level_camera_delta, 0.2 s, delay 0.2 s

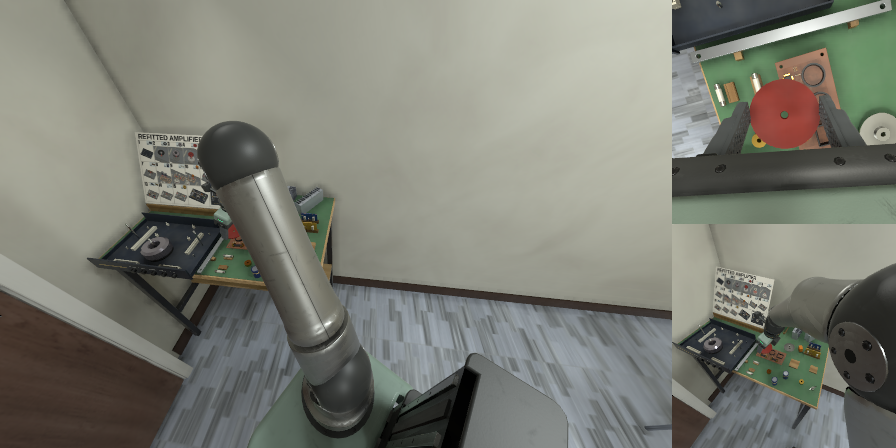R -366 562 551, -33 94 10, 30 0 95, 67. Camera 688, 0 70 71, 100 0 0

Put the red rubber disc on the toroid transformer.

R397500494500500500490
